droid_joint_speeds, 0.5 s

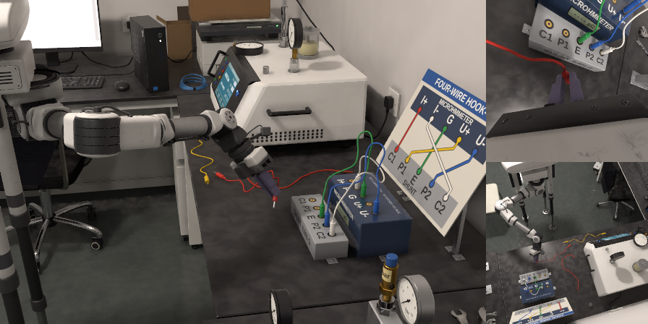R joints 71 102 -100 112 -122 66 23, 802 -194 112, 54 -30 -79, 33 -79 52, 11. Torso joints 621. Camera 418 -1430 804, 22 88 -42, 97 -24 -1

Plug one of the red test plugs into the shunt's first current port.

[-0.03, -0.61, 0.28, -0.23, -0.54, -0.40, 0.88, 1.00, 0.000]
